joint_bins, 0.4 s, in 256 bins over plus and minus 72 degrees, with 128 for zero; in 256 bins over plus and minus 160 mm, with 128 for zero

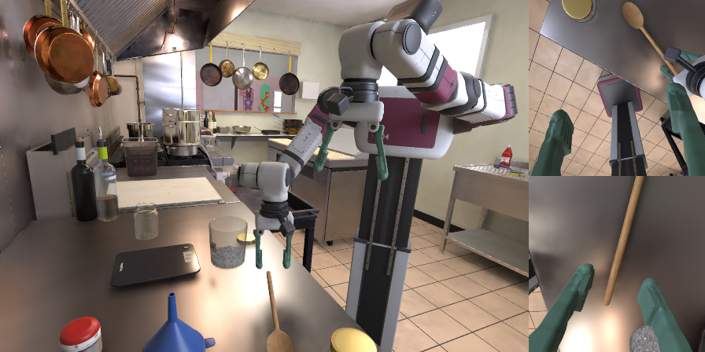R joints 26 26 84 -151 107 -21, 460 -252 90, 4 4 -100, 44 -90 -2, 50. L joints 95 -8 26 -161 112 -146, 510 -94 349, 0 0 -100, 0 -100 0, 100. Torso joints 940. Camera 1046 -39 456, -90 -37 -24, -39 92 4

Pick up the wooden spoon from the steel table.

130 125 121 123 128 124 127 129 128 124 129 126 127 255 128
